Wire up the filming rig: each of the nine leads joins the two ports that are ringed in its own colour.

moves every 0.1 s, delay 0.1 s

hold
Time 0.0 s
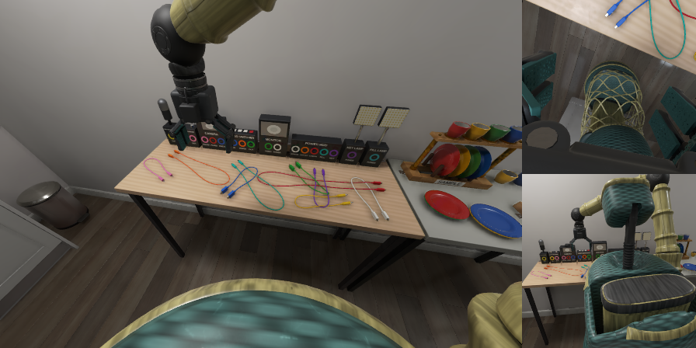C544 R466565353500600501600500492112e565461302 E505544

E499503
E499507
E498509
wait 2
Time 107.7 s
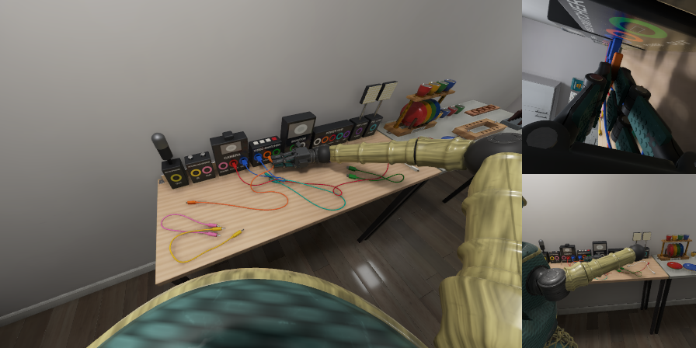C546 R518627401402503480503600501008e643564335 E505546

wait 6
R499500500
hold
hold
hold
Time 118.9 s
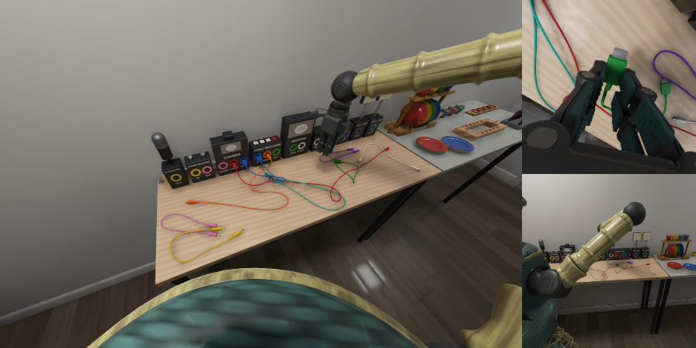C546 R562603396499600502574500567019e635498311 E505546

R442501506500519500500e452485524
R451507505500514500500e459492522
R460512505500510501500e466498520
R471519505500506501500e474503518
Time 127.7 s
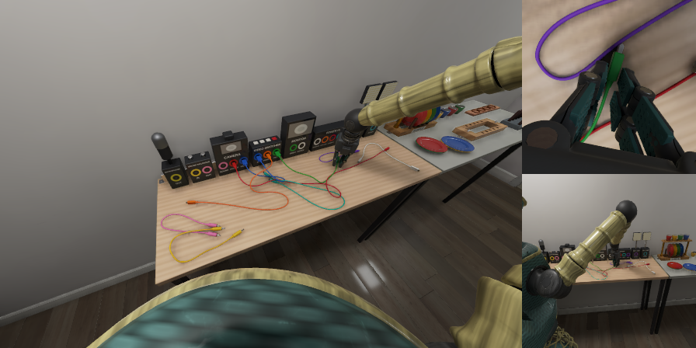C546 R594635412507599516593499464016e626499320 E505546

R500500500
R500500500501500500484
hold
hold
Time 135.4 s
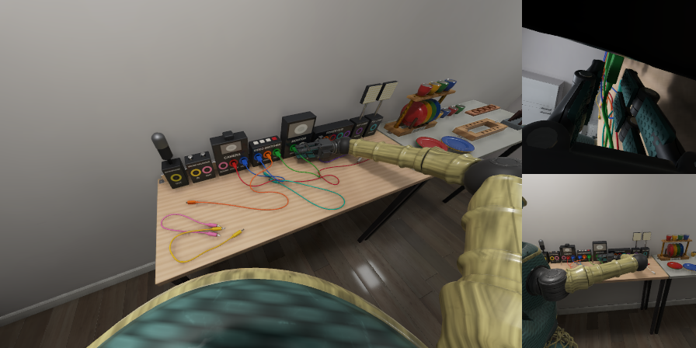C546 R547626418402502480502600501025e649578329 E505546

hold
R501500500
R502499500
R504499500
R508498500
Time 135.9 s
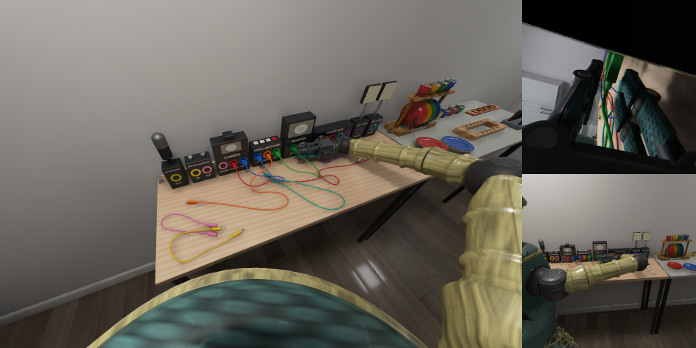C546 R548626418402502480502600501025e650578329 E505546

R511497500
R513494500500500499511
R513491499
R514487499501499498516
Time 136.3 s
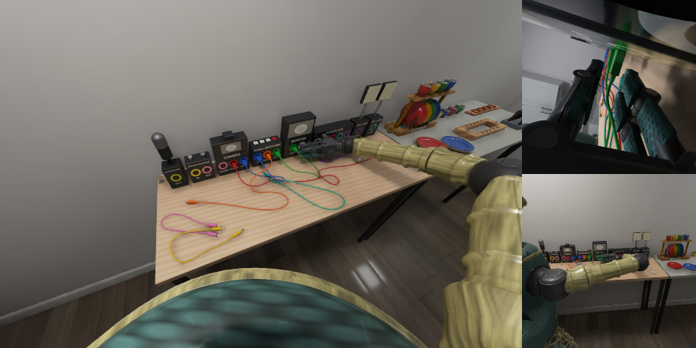C546 R553625418402502480502600501030e651576327 E505546

R515484500502499496500
R517482501503498492510
R518483500504496488500e503478496
R521484500506492484500
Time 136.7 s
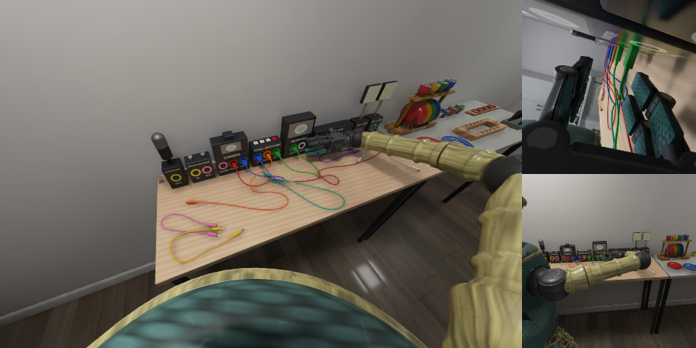C546 R560619418403509479509600503056e654570325 E505546

R524488501509489480500
R526491502512485478500
R528494501515480476500
R530496502518477475500
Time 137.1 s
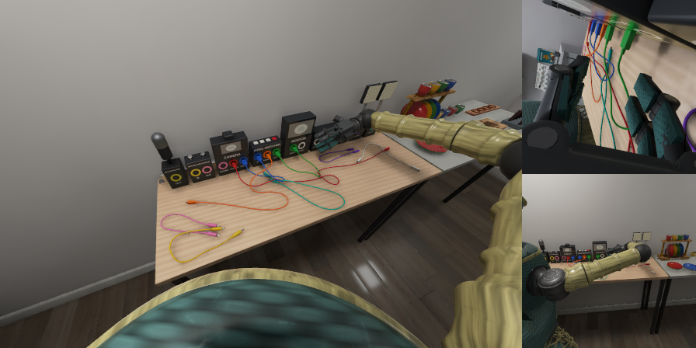C546 R571613419414538468534592520056e651557326 E505546

R531497502520474476500
R530497502523472478500
R531497502526471480500
R531498501527471484500e506477486
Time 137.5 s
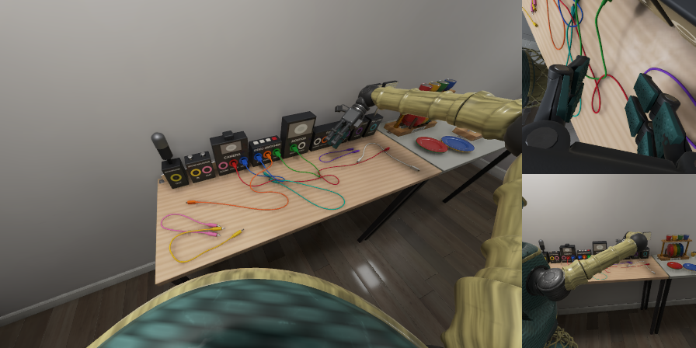C546 R584612420447574459547566559056e644543329 E505546

R532499501527471488500e515484479
R532499502526471492500e520489474
R532499501524471495500e523496473
R531500501520471498500e522503476
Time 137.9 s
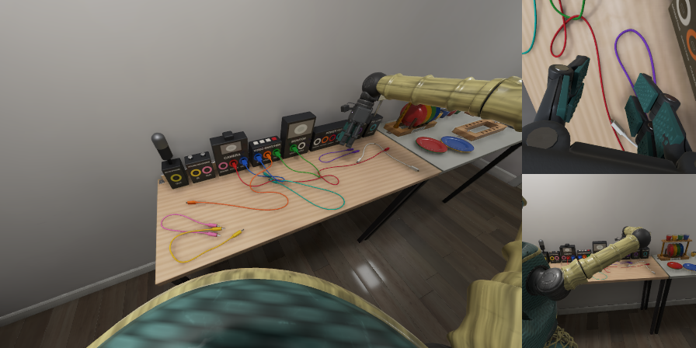C546 R599611421477595478521527594056e650535321 E505546

R531502502515470500500e519509481
R530506503510470501500e514512487
R529511503506471501500e509514494
R528516503504473501500
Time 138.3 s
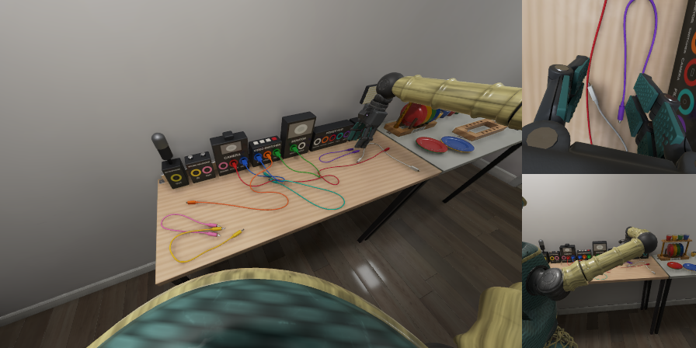C546 R612612422484598492477504597056e658538313 E505546

R526520502502476500500
R522521501501481500500
R517521501500485500500
R512517502500489500500
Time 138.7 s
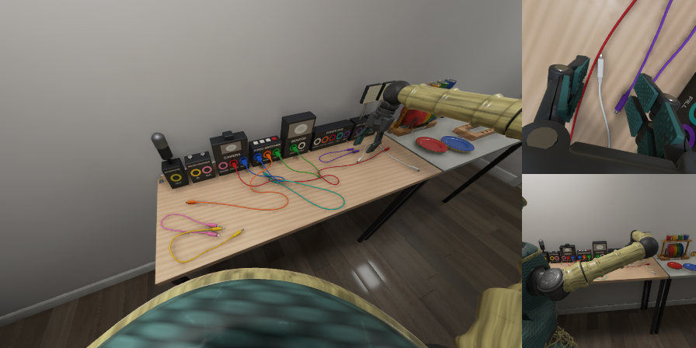C546 R624621423486598490444500583056e660544313 E505546

R508514501500493499500
R505509500500497499500
R502504500500499500500
R500502500
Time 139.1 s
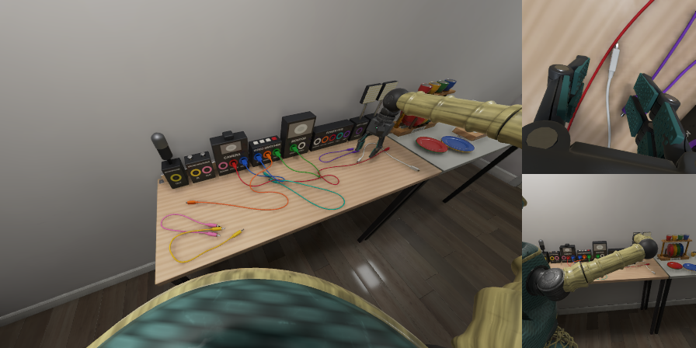C546 R628627423487598488434501575056e659547314 E505546

hold
hold
hold
hold
R499499500500499500460
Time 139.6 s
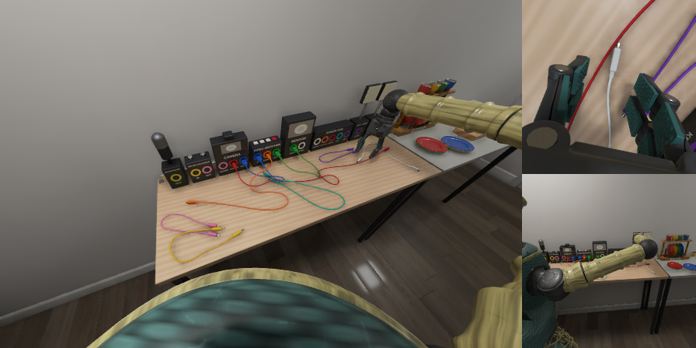C546 R629628423487598488434500575056e659547314 E505546

R498500500500497500460
R498502499500497500460
R497505499500497500474
R497508499500497500500e501506500
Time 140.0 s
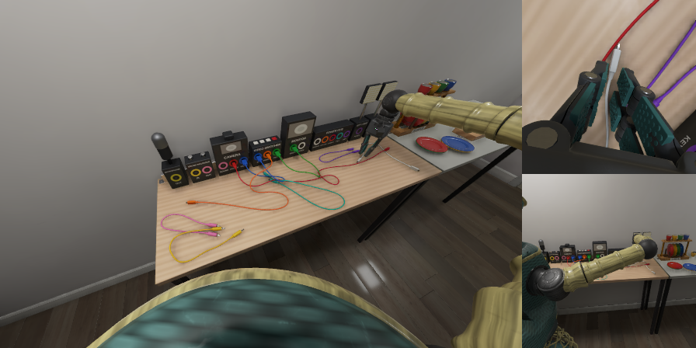C546 R628629423487598488431500573013e659547315 E505546

R497510499500497500500e501508501
R497511498500498500500
R497511498
R498509499
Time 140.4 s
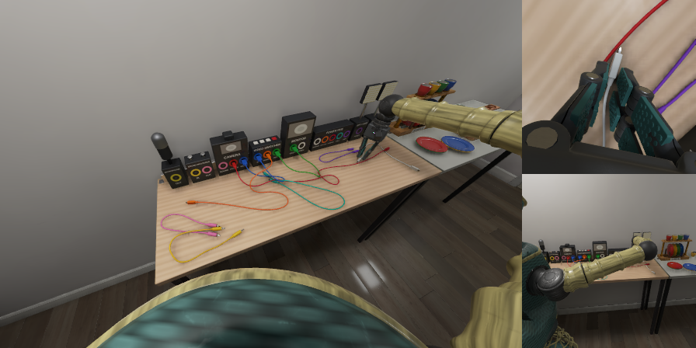C546 R627633422488598487429500570014e659550315 E505546

R498506500
hold
hold
R499501499500499500486
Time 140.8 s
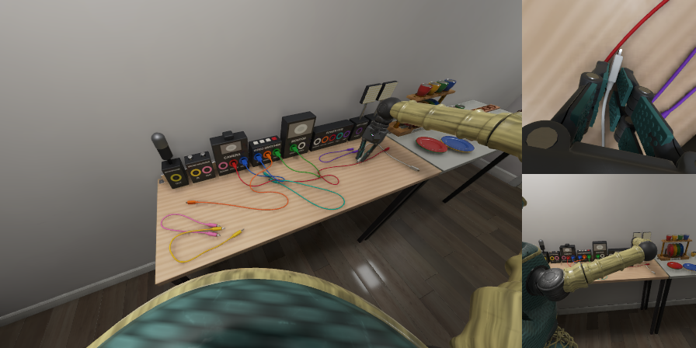C546 R627635423488598487429500570014e659551316 E505546

hold
hold
R500500500
hold
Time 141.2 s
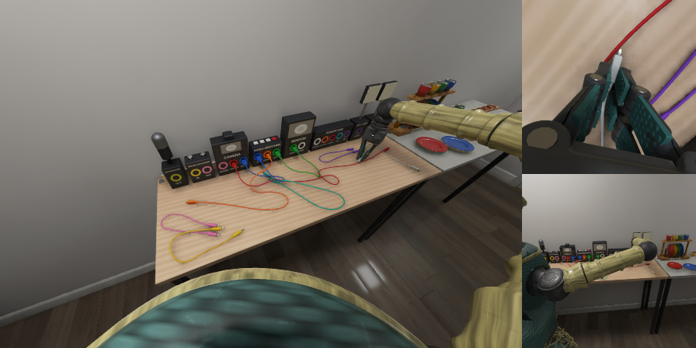C546 R627636422488598487428500570008e659551316 E505546

hold
R499499500
R499497500
R499492500
R499486500500501500500
R498478499500503499500
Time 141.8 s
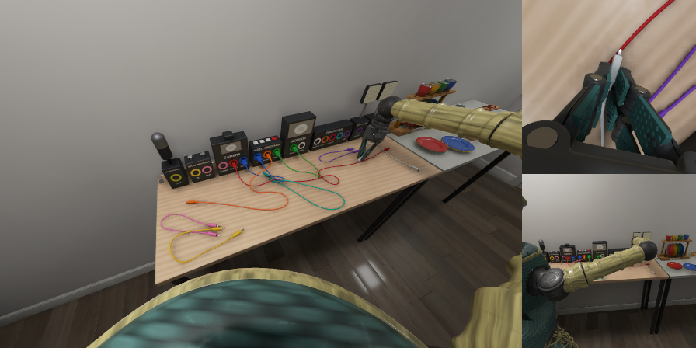C546 R627633422488598487428500570008e659550315 E505546

R496471499499506499500
R491464499497510498500e496485500
R486461498495513496500e493483502
R478460497492518494500e486478509
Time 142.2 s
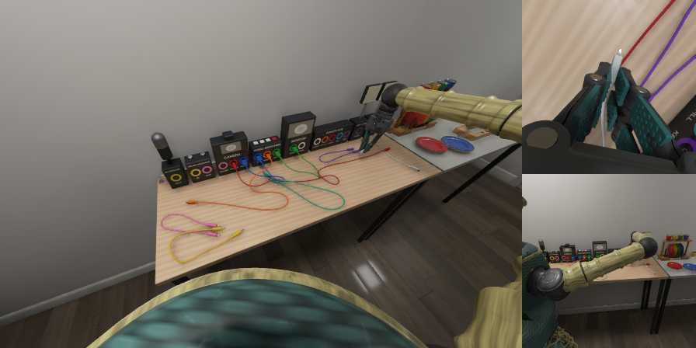C546 R624620422489598486437504578008e658545314 E505546

R471463497488524493500e479478516
R464471497484528492500
R459480497480531493500
R454488496476533495500
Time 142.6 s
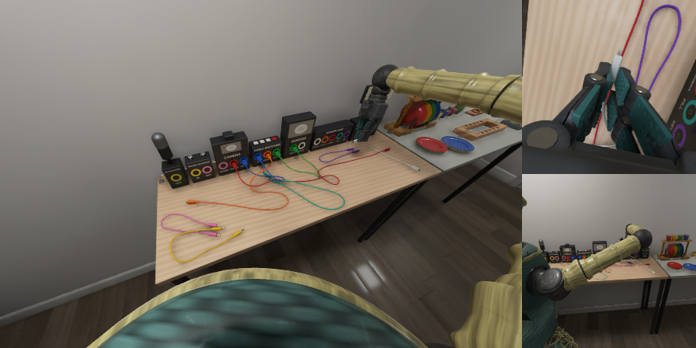C546 R611606421491595471471525592008e650535321 E505546

R452494496474534497500
R451499495472533500500e474514527
R451501495472534504500
R453504495473535509500
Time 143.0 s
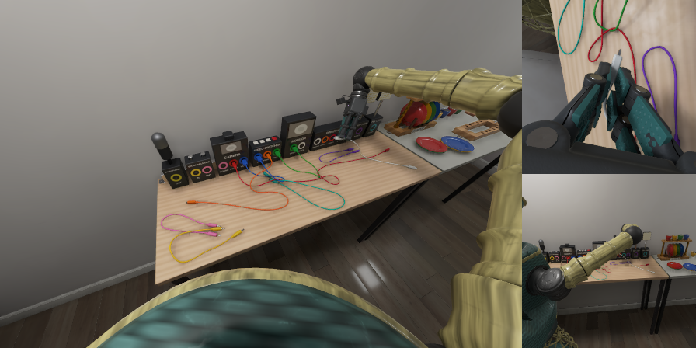C546 R590604418473579445518560578008e636535334 E505546

R454505494475535513500
R460509494477534516500
R466513494479533519500
R472520495482531521500e536540478
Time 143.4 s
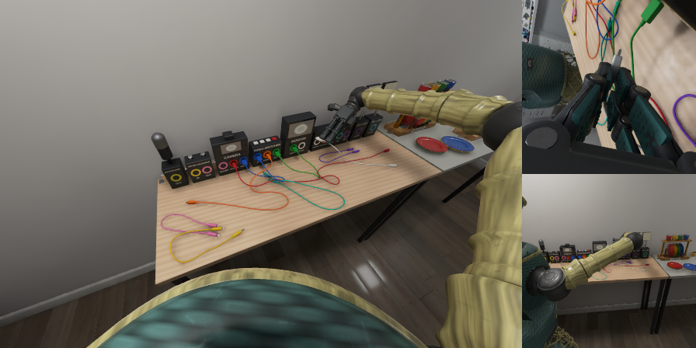C546 R571607416432549446533587537008e638545336 E505546

R479525497485528520500
R486529500488523519500
R490529503492518517500
R494526505495514513500
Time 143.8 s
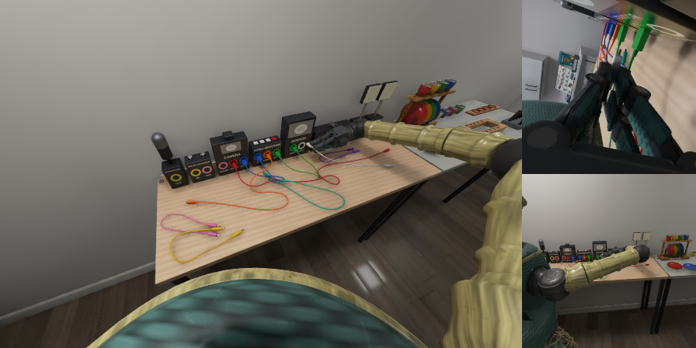C546 R562618415406516469515599507008e650561328 E505546

R496521506496509509500
R497515506498505506500
R497509507500503504500
R498504506
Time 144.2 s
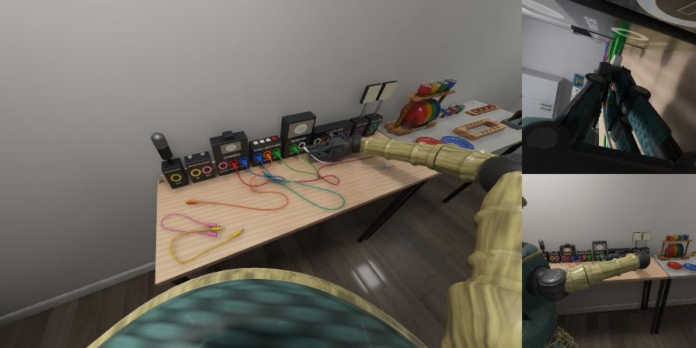C546 R560626418402503479503600501008e652572327 E505546

R497502504500500500500
hold
hold
hold
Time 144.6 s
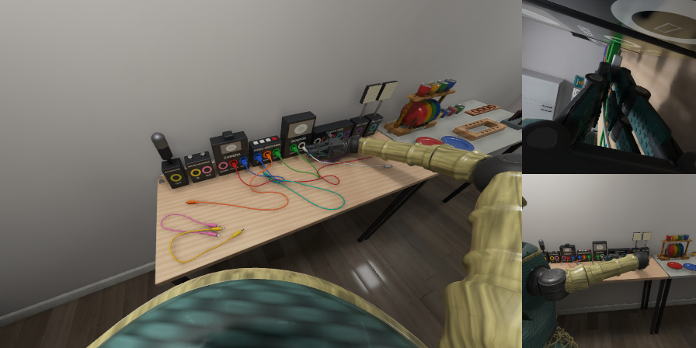C546 R560626419402502480502600501008e651574328 E505546

R499499500
R499499501
R498499502
R498500503
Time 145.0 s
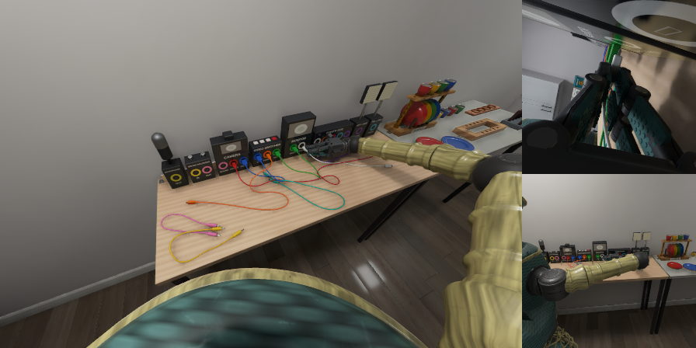C546 R560626420402502480502600501008e651574328 E505546

R498500504
R498500504
R497499504
R497499505
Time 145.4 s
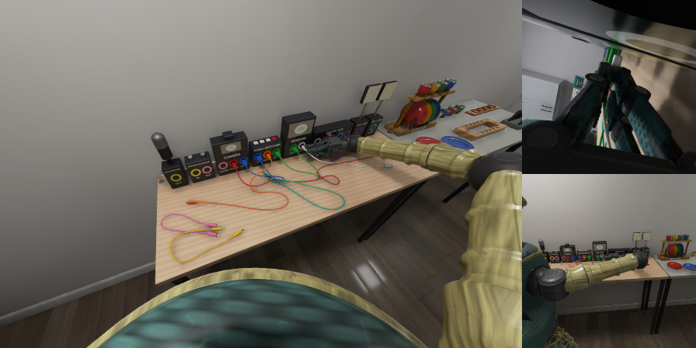C546 R559626421402502479502600501008e649574330 E505546

R497500507
R496500508
R496500508
R495499509
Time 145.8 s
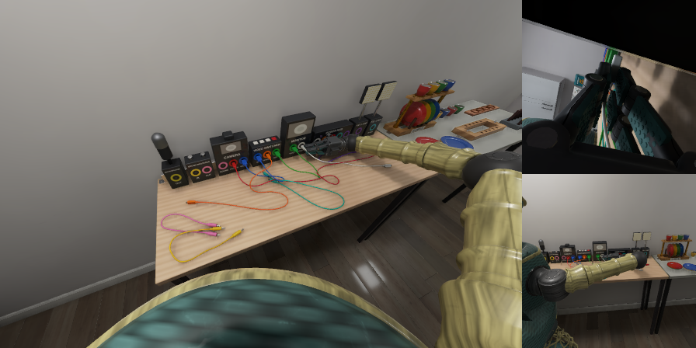C545 R558626423403502478502600501008e647575332 E505546

hold
hold
hold
R497500505
